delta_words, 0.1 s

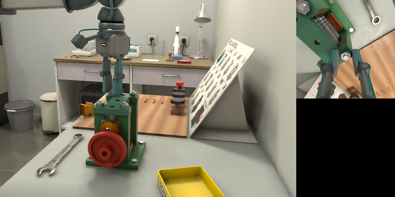R -86 173 685, 0 100 0, -74 0 67, 25. Base. Camera 336, 1 28 96, 100 -3 0

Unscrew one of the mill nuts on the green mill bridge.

R right 0 tipaway 0 close 25
